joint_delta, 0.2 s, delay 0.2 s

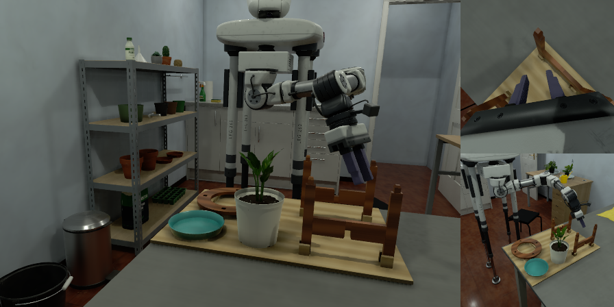R joints -73 101 94 89 -73 -80 102, 787 356 185, 24 40 -88, 86 -51 0, 36. Torso joints 605. Camera 1553 271 390, -93 -28 -22, -29 96 2

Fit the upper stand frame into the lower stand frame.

R604489535367503438365500
